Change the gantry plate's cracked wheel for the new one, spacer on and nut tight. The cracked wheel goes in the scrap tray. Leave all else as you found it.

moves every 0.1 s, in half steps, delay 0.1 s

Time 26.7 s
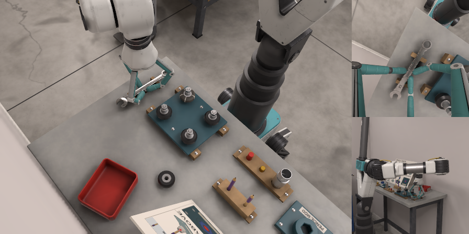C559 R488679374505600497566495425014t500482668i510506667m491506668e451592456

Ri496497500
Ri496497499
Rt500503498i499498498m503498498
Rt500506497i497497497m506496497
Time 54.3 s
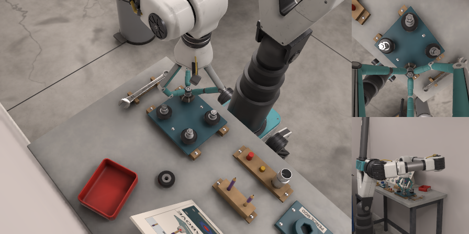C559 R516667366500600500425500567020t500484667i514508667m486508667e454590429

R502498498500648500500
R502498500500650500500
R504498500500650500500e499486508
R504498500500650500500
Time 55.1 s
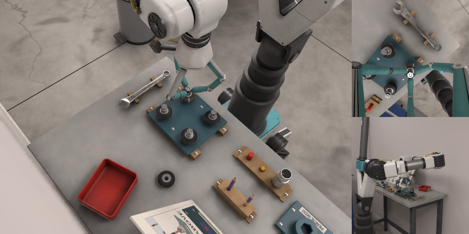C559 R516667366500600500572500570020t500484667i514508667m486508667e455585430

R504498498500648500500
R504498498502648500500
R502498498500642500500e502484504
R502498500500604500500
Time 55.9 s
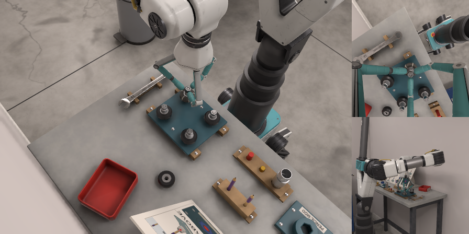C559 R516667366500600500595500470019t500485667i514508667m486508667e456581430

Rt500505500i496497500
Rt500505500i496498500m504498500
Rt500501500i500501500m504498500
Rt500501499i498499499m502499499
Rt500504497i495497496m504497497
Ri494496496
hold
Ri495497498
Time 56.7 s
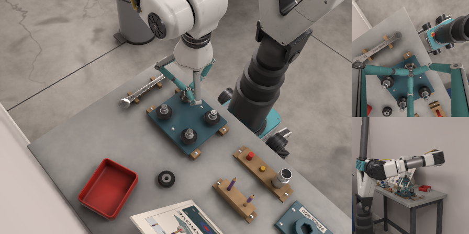C559 R516667366500600500595500470009t500490667i510506667m490505667e456581430

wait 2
R504498500500454500500
R504498500500410500500
R502498500500372500500e496516506
R502498498500358500500
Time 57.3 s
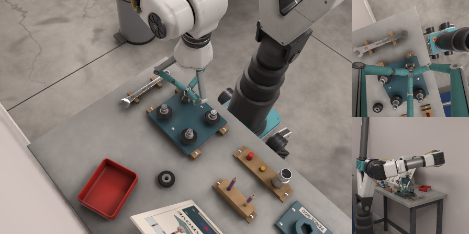C559 R516667366500600500599500516009t500490667i509506667m490505667e455583430

R502498498500352502500t500504498i495496497m506498497
R502498500500350502500t500505497m507498496
R504498500500350502500i494495496m507497496e496516504
R504498500500350500500t500505497
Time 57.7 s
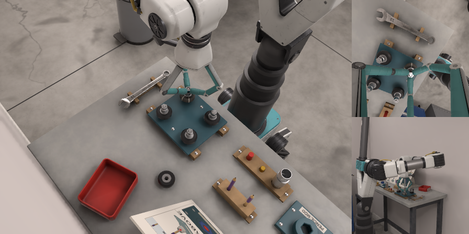C559 R516667366500600500564500577009t500490667i509506667m490505667e455586429

R502496500500350500500
R502496500500350500500e495516508
R502498500500350500500
R502498500500350500500
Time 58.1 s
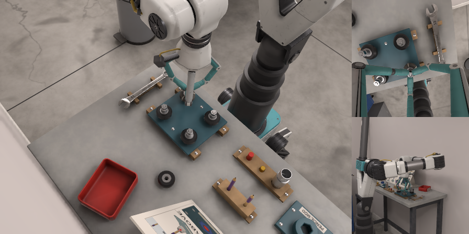C559 R516667366500600500477500597008t500490667i509505667m490505667e455588429

R502498500500350500500e498512506
R502496500500352500500
R502496500500352500500
R502498500500350500500
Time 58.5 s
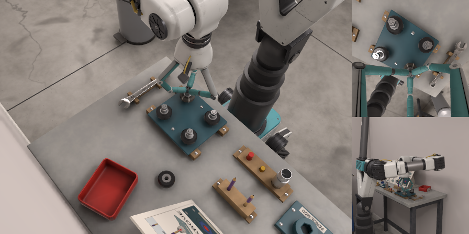C559 R516667366500600500413500550008t500490667i509505667m490505667e454590429

R502498500500350500500e498512506
R502496500500350500500
R502496500500350500500
R502498500500350500500
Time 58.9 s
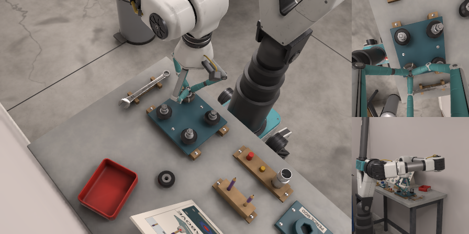C559 R516667366500600500405500470008t500490667i509505667m491505667e454592429

R502498500500350500500e498512506
R502496498500350500500
R502496498500350500500
R502496498500350500500
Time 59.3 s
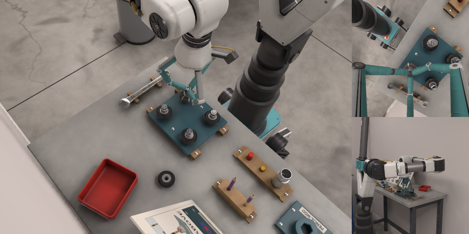C559 R516667366500600500457500410008t500489667i509505667m491505666e454594429

R502498500500350500500e498508506
R502498500500358500500t500504498i495497498m505498497
R502498500500396500500t500501499i498499499m502499499
R502496500500448500500t500499500i501500500m499500500
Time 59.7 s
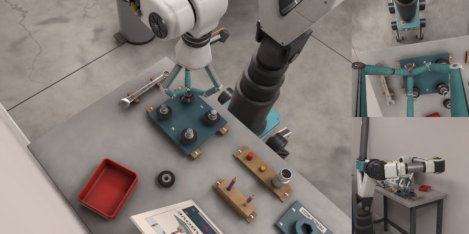C559 R516667366500600500526499404010t500489667i510506667m490505667e454595430

R502498500500522500500t500499500i501500500m499501500
R504498498502582500500t500498500i501501500m498501500
R504498498502624500500t500497500i502501500m498501500e500492502
R504498498500642500500t500497500i502502499m497501500
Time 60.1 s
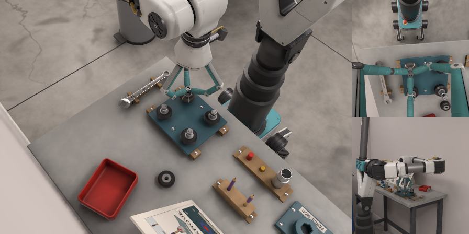C559 R516667366500600500486500401015t500486667i512507668m488506667e454595429

R502498500500648500500i502501499m498501500
R502498502500648500500t500499500i501501500m499501500
R502498500500650500500e500490506
R502498498500650500500t500499500
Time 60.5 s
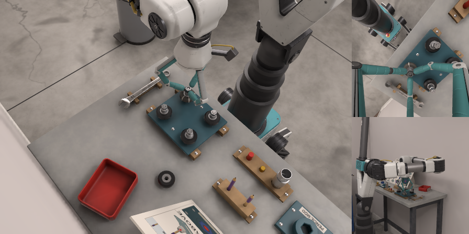C559 R516667367500600500424500435018t500484667i514508667m487507667e454593429

R504498498500650500500
R504498500500650500500
R504498500500650500500e500488506
R502498500500650500500
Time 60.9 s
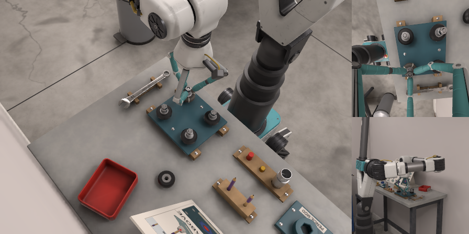C559 R516667366500600500402500521019t500484667i514508667m487507667e454591429

R502498500500650500500
R502498500500648500500
R502498500500648500500e502484506
R504498500500650500500
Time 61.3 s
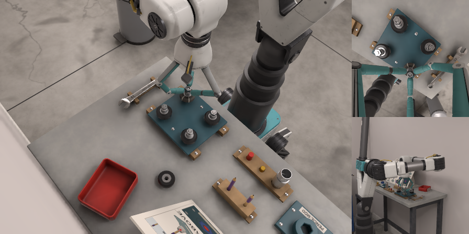C559 R516667366500600500449500586019t500484667i514508667m487507667e454589430

R504498500500650500500
R504498500500650500500
R502498498500650500500
R502498498500650500500e502484504
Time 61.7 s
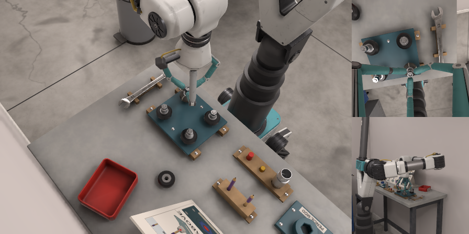C559 R516667366500600500528500596019t500484667i514508667m487507667e455587430

R502498498500650500500
R502498500500650500500
R504498500500648500500
R504498500500648500500e502484504
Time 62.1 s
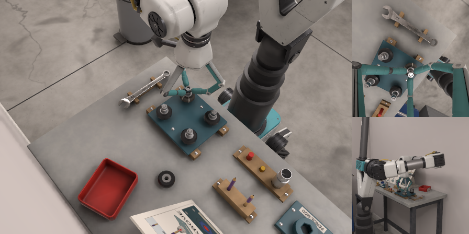C559 R516667366500600499584500554019t500484667i514508667m487507667e455584430

R504498500502650500500
R502498500500642500500
R502498500500604500500
R502500500500560500500
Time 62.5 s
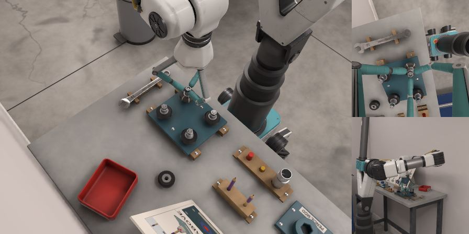C559 R516667366500600500598500480019t500484667i514508667m487507667e456582430

hold
Rt500502500i498499500m502499500
Rt500505500i496498500m504498500
Ri496498500
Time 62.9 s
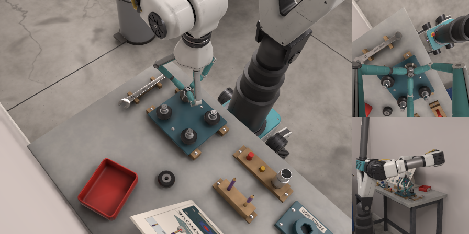C559 R516667366500600500595500470013t500487667i511507667m489506667e456582430

Rt500505500i496498500m504498500
Rt500505500i501500500m500501500
Rt500501499i499499499m501500499
Rt500502497i495497497m504498497
Rt500504496i492495495m507495496
Rt500505497i492496496m508495496
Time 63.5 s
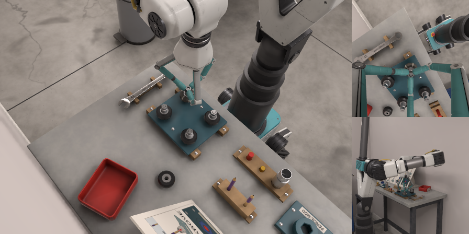C559 R516667366500600500595500470009t500490666i510505667m490505666e456582430

hold
Rm507497497
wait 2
R504496498500454500500e498502506
R504496498500408500500
R504496500500370500500
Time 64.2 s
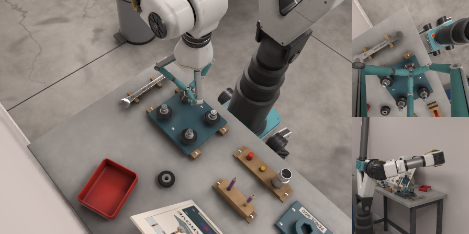C559 R516667366500600500599500488009t500490666i509506667m491505667e456582430

R502496500500358500500
R502496500500352500500e496518506
R502496500500352502500
R502498500500350502500
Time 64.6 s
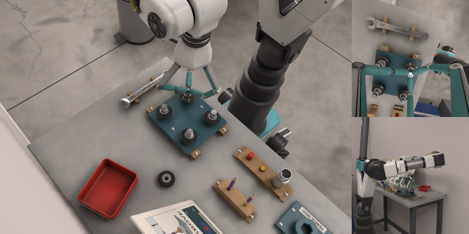C559 R516667366500600500578500562009t500490666i509506667m490505667e455585430

R504498500500350502500e496516504
R502496500500350500500
R502496500500350500500
R502498500500350500500e498514506
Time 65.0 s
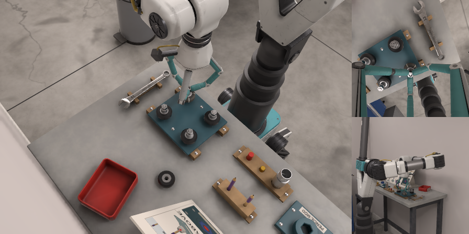C559 R516667366500600500508500600008t500490666i509506667m490505667e455588429

R502498500500350500500
R502496500500350500500
R502496500500350500500
R502496500500350500500e495512508
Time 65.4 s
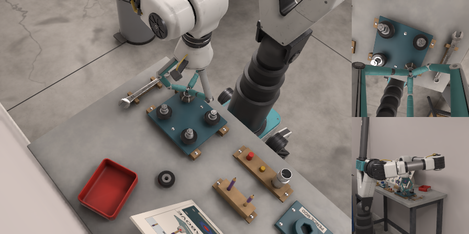C559 R516667366500600500432500573008t500490666i509506667m490505667e454590429

R502498500500350500500
R502496500500350500500
R502496500500350500500
R502496500500350500500e498510506
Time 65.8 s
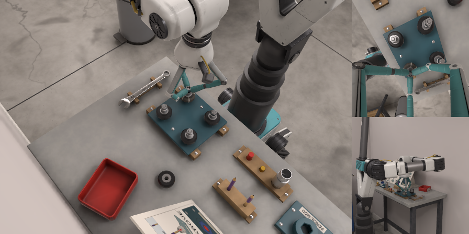C559 R516667366500600500400500500008t500489667i509506667m490505667e454592429

R502498500500350500500
R502498500500350500500
R502498500500352500500
R502496498500352500500e498510506
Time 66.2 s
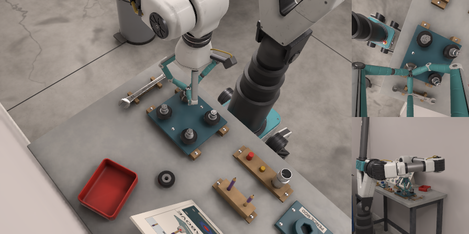C559 R516667366500600500440500420008t500489666i509506667m491505667e454593429

R502496498500350500500
R502496500500350500500i494495496m507497495
R502498500500358500500t500504498i496496497m506498496
R502498500500396500500t500501499i498499499m502499499
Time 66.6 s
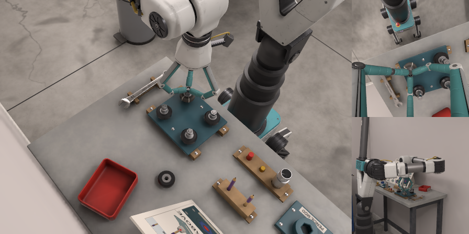C559 R516667366500600500515500401009t500489667i510505667m491505666e454595430

R502496498500446500500t500499500i500501500m499500501
R502496498500520500500t500499500i500501500m498500501e500492504
R502498500502582500500t500498500i501501500m498501500
R504498500500624500500t500498500i501501500m498502500
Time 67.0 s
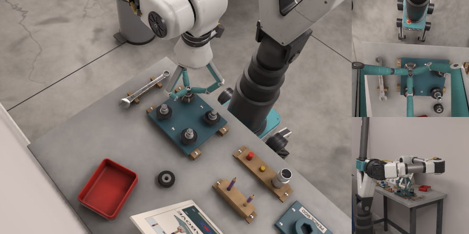C559 R516667366500600500514500401012t500487667i511507668m489505667e454595429

R504498500500642500500t500497500i502502500m497502500
R504498500500648500500e500490506
R502498500500650500500i502501500
R502498498500650500500
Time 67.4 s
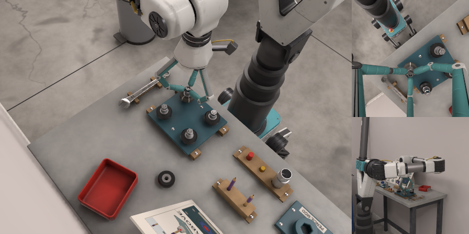C559 R516667366500600500432500427019t500485667i513508668m486507668e454593429

R502498498500650500500m500501500
R502498498500650500500t500499501e497490508
R504498500500650500500
R504498500500650500500
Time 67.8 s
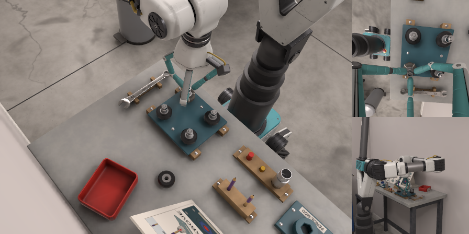C559 R516667366500600500400500501020t500484668i514508668m486508668e454591429

R504498500500648500500
R502498500500648500500e499488508
R502498500500650500500
R502498500500650500500
